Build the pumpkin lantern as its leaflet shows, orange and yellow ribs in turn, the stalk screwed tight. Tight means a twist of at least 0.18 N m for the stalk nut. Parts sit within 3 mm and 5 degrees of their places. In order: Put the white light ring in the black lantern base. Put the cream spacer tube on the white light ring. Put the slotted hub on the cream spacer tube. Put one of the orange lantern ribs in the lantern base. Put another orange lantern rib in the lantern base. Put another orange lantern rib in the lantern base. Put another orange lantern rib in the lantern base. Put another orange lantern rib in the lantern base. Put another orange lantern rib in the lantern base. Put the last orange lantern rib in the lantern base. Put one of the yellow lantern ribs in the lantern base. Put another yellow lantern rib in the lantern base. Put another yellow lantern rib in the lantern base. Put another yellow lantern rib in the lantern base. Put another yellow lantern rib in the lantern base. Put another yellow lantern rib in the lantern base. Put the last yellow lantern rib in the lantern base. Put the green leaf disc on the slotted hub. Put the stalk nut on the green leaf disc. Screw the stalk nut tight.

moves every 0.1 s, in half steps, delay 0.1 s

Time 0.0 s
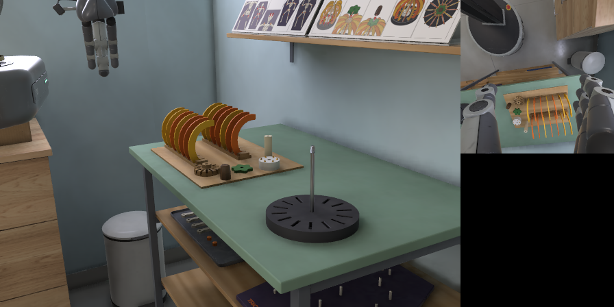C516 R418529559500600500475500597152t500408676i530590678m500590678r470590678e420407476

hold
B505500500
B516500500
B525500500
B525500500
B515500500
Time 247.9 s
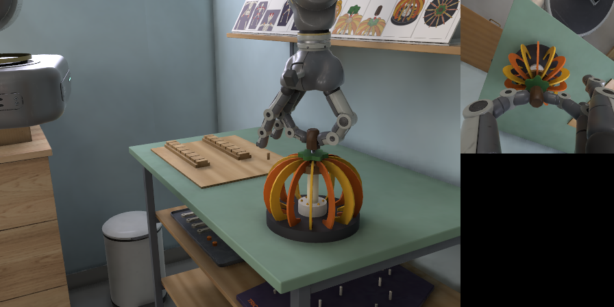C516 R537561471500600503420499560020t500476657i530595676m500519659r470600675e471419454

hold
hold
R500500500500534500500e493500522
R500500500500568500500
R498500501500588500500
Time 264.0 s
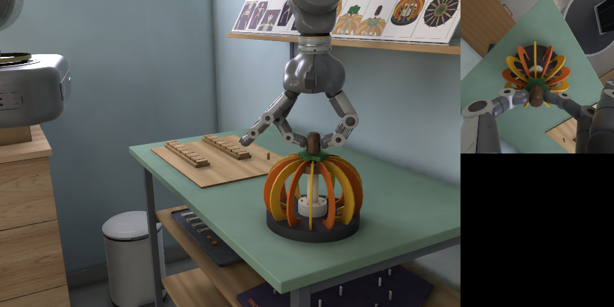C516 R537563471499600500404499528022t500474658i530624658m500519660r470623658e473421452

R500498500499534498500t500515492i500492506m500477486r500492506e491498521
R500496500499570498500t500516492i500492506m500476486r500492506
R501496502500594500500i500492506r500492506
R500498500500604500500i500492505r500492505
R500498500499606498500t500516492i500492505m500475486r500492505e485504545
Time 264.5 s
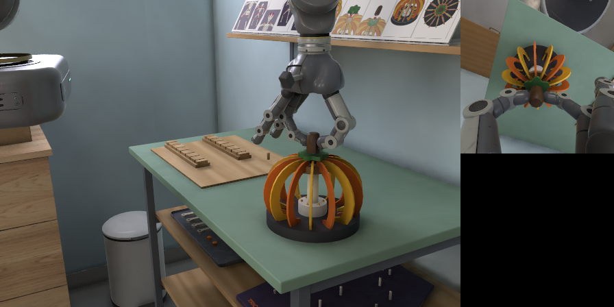C516 R537563471500600500434500575020t500476657i530611668m500519659r470611668e472421457

R500498500499606498500r500493504
R500498500500606500500i500494503r500492504
R500498500500606500500e485510545
R500498500499606498500i500495503m500475485r500494503
R500498500499606498500i500495502r500494503
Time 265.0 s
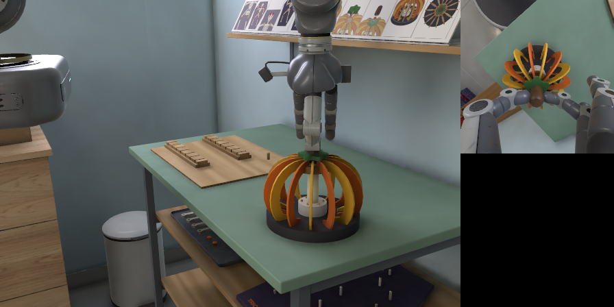C516 R537563471500600500531500595020t500476657i530601673m500519660r470600674e468423469

R500498500500608500500e486516546
R499498498500606500500
R499498498500606500500i500497501
R499500498500608500500e484526550
R499498498500606500500
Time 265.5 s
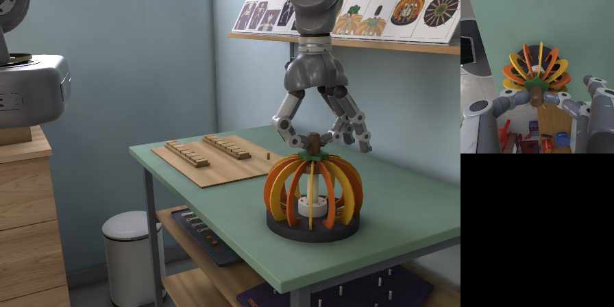C516 R538563471500600500598499522020t500476657i530595676m500519660r470595676e465427481

R499498498498606501500
R499500498500606500500
R497500500500606500500e484536550
R497500500500606500500
R497500500500606500500
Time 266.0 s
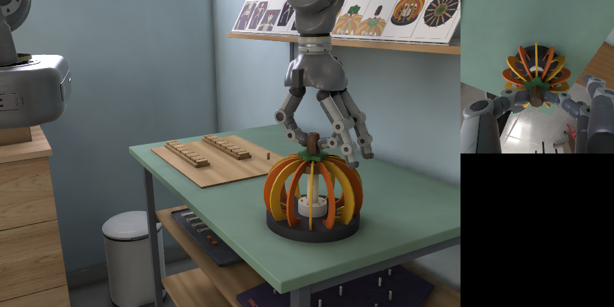C516 R537563471501600500569499427020t500477657i530594676m500519660r470595676e460436494

R497500500500606500500
R497500500501608502500e487548544
R497500500501608502500
R497500500500606500500
R497500500502604499500
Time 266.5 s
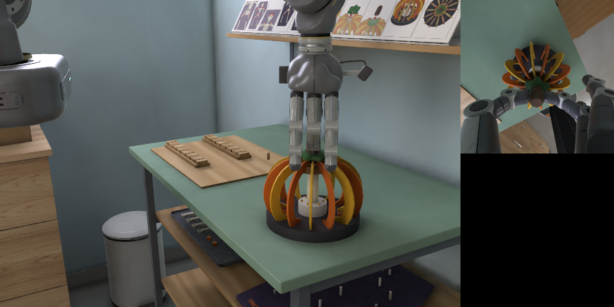C516 R537563471500600500463500407019t500477657i530594676m500519660r470595676e456451508

R498500501502600499500e487552531
R498500501500584500500
R498500501500562500500
R498500501502534499500
hold
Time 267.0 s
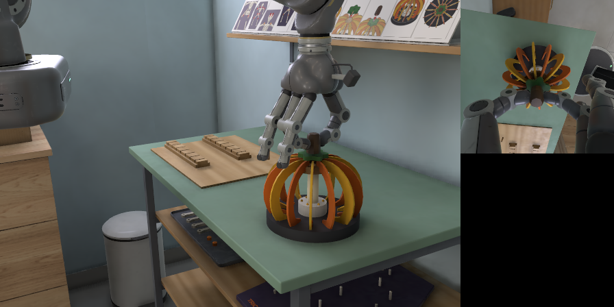C516 R537563471500600500413500451020t500476657i530594676m500519660r470595676e454460514

hold
Rt500511495m500480489
R498498501500500500500t500504498m500492497
Rt500499500m500501500
R498500501499492498500t500498500m500502500
R500500500499464498500t500497499m500503499
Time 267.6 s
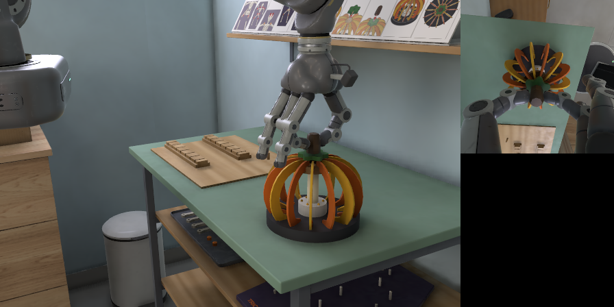C516 R537563471500600500412500453022t500475658i530594676m500520661r470595676e454461514

R500502497500434500500t500496500m500503500
R502500496500414500500t500494500i500514493m500507500r500515492
R502500499500402500500t500497500i500517491r500519489e510454473
R500498500500398500500i500517490m500503500r500519489
R500498500500398500500i500516489r500516489
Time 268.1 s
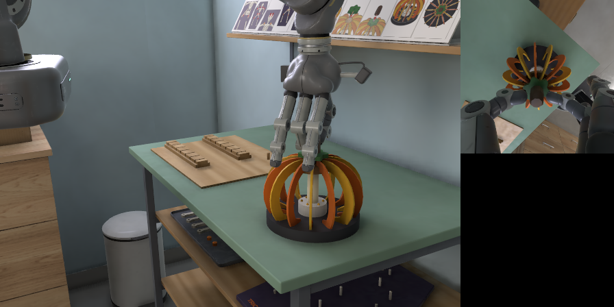C516 R537563471500600500457500410034t500470658i530605671m500527660r470606670e456452509

R502498499500400500500i500513490r500511491
R500500500500400500500i500509493r500507494e510462466
R500500500500398500500i500505496
R501498502500400500500r500502498
R501498502500400500500
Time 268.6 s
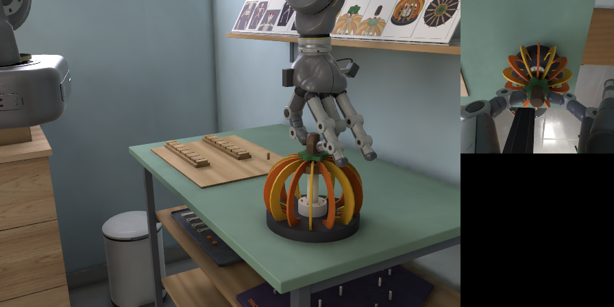C516 R537563471500600500552500414035t500470657i530624658m500528660r470624658e459440498

R500500500498400501500
R500498500500398500500e511470460
R500498500500398500500
R499500498500400500500
R500500500500400500500
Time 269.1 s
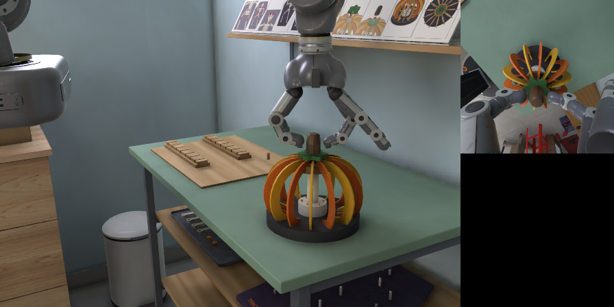C516 R537563471500600500600500496035t500470657i530624657m500528660r470624657e463430487

R500500500500400500500
R498498501500400500500e511482463
R498498501500400500500
R498500501500400500500
R500500500500400500500
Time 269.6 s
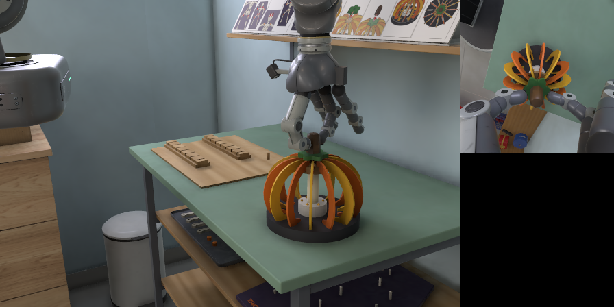C516 R537563472500600500560500580035t500470657i530624657m500528660r470624657e467424475

R499500498500398500500
R500500500500400500500
R497500500500400500500e509494467
R499500498500400500500
R500500500500402500500
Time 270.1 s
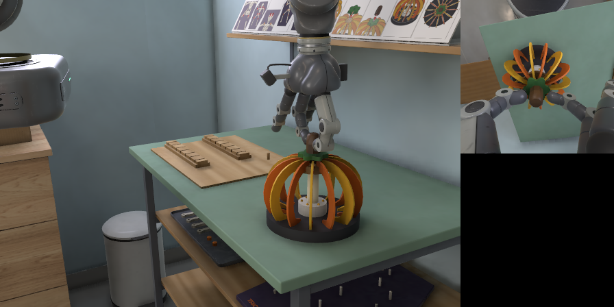C516 R537563471500600500466500594035t500470657i530624657m500528660r470624657e470421463

R500498500500406500500
R499500498500414500500
R499500498500436500500
R500500500500458500500
R500500500500478500500
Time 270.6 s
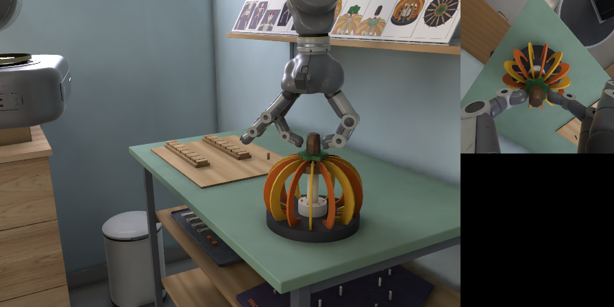C516 R537563471500600500406500535035t500470657i530624657m500528660r470624657e473420453

hold
hold
hold
Rt500505501m500495500
hold
Rm500495500
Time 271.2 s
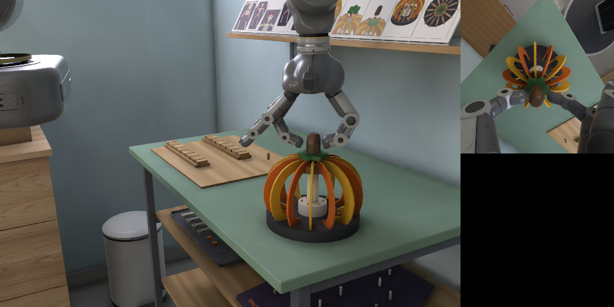C516 R537563471500600500404500529031t500472658i530624657m500526660r470624657e473420452

Rt500503500m500495500
Rt500498500m500495500
Rm500495500
Rt500502498m500495497r500499501
R500500500500506500500t500510495i500497503m500486492r500495505
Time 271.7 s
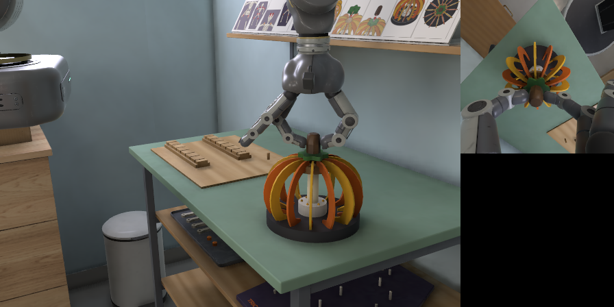C516 R537563471500600500404500529024t500472658i530624657m500520661r470624657e473420452

R503500500500536500500t500516492i500493506m500478486r500493506e495502521
R503500500500568500500t500516492i500491508m500477486r500492506
R503498500500590500500t500516493i500492506m500475486r500492506
R503498500500602500500i500491506r500492506
R502498499500606500500i500494504r500492505
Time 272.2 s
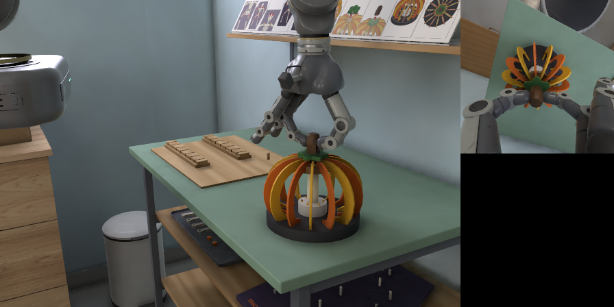C516 R537563471500600500435500576020t500476657i530613667m500519659r470614665e472421458

R502498499500606500500t500515492m500474485r500492505e486508546
R502500499498604501500i500502499r500492505
R502500499498604501500r500492505
R502500499499606498500r500492504
R502500499499606498500
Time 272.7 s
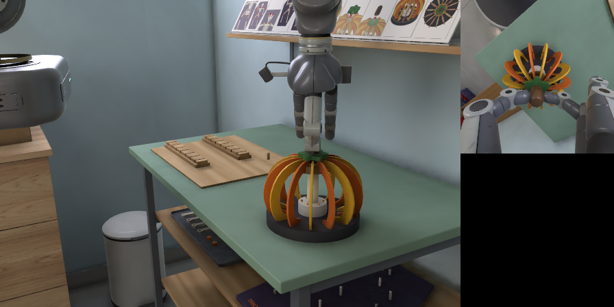C516 R537563472500600500540500591019t500476658i530607671m500519660r470600674e468424471

R502500499500604500500e487516548
R500500497498604501500r500496501
R500500497498606501500
R500500497500606500500
R499500498500604500500e484526548
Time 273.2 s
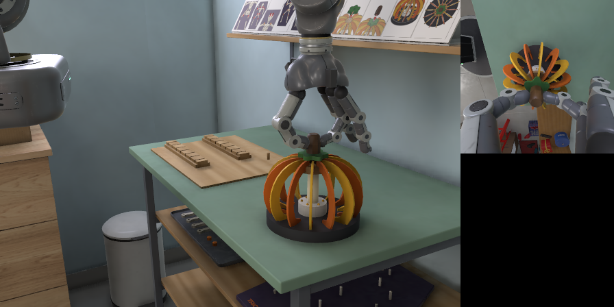C516 R538563471500600500597500523019t500476658i530607671m500519660r470594676e465428482

R499500498500604500500
R499500498498606501500
R499500498500606500500
R499500498500604500500e484540548
R497500500500604500500
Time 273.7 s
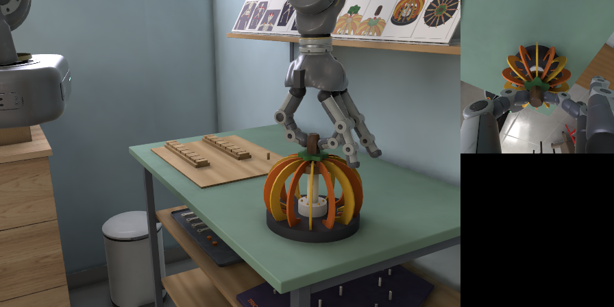C516 R538563471500600500571500429019t500476658i530608671m500519660r470594676e461436494

R497500500500606500500
R497500500500606500500
R497500500500604500500e487550541
R497500500500604500500
R498500501500604500500
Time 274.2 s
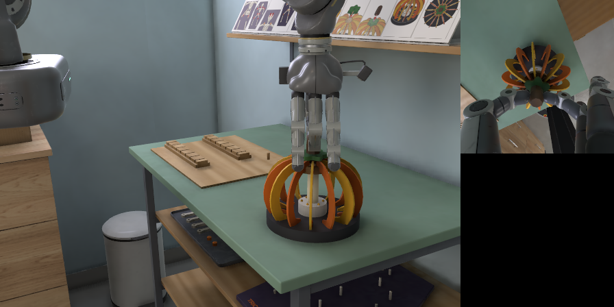C516 R537563471500600499477499403019t500476658i530608671m500519660r470594676e457448506

R498500501500598500500
R498500501502582499500
R498500501502562499500e493534517
R500500500500534500500
hold
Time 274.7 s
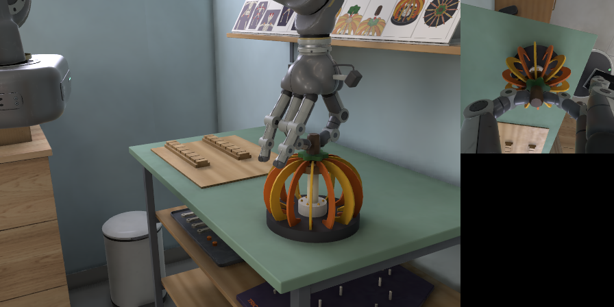C516 R537563471500600500416500446019t500476658i530608671m500519660r470594676e454460513

R500500500
hold
Rt500511494m500480489
R500500500500500500500t500504498m500492497
Rt500499500m500500501
Rt500498500m500502500
R500500500500494500500t500497500m500503500
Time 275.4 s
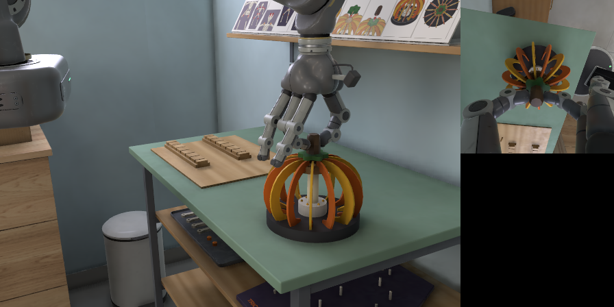C516 R537563471500600500415499448022t500475658i530608671m500520661r470594676e454461514

R500502500500466500500t500496500m500503499
R500500500500436500500t500493500i500508494m500508499r500514493
R500500500500414500500t500496500i500507495m500506500r500517491
R500500500500402500500t500499500i500513490r500521488
R502498499500398500500r500514491e510454469
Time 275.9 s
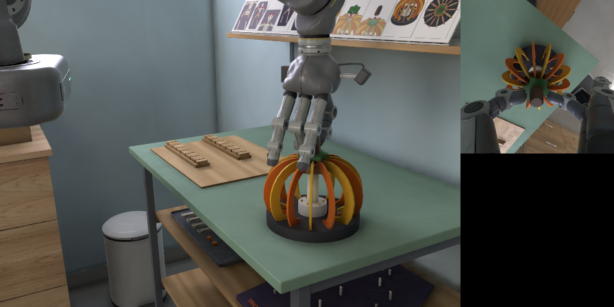C516 R537563471500600499454499411035t500469658i530612668m500528660r470608669e456454510

R502498499500396500500i500506495r500512491
R500498500500396500500i500505495r500508493
R500498500500398500500i500505496e512456462
R500500500500400500500
R500500500501398502500
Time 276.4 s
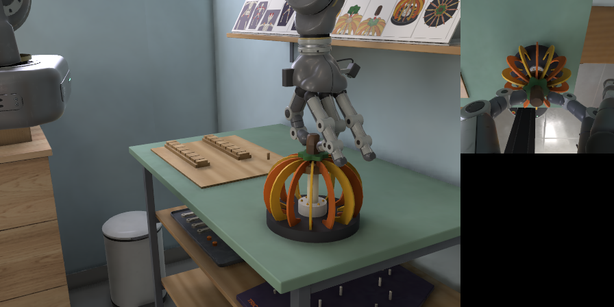C516 R537563471500600499549499413035t500470658i530623658m500528660r470624658e459441500

R500498500501398502500e515464458
R502498499500398500500
R501500502500398500500
R501500502500398500500
R500500500500398500500e513476459
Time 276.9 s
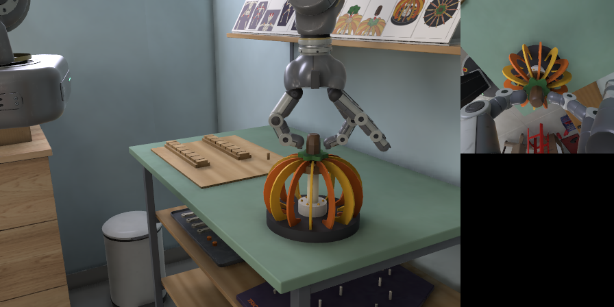C516 R538563471500600500600500494035t500470658i530625657m500528660r470624657e463431488

R498498501500398500500
R498498501500400500500
R500500500500398500500
R500500500500398503500
R500500500498398501500e512490465
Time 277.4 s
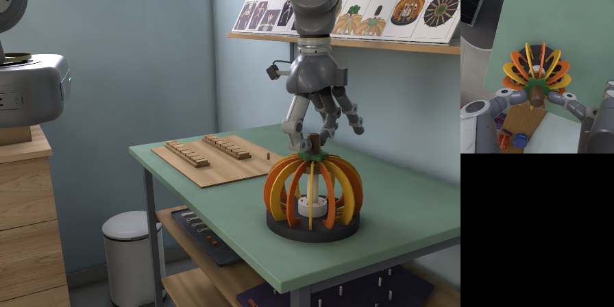C516 R537563471500600500559500581035t500470658i530625657m500528660r470624657e467425475

R498500501500400500500
R497500500501398502500
R499498498501398502500
R499500498500400500500e509494464
R500500500500398500500
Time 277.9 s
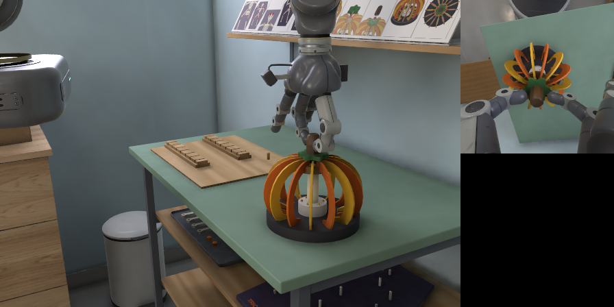C516 R537563471500600499456500590035t500470658i530625657m500528660r470624657e471422462

R498500501500400500500
R500500497500406500500
R499500498501414502500
R500500500501434502500
R500500500500456500500e510500466
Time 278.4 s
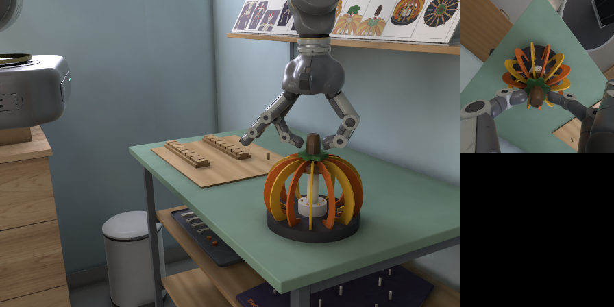C516 R537563471500600500405500531035t500470658i530625657m500528660r470624657e473421453

R500500500500478500500
hold
R498500501
hold
hold
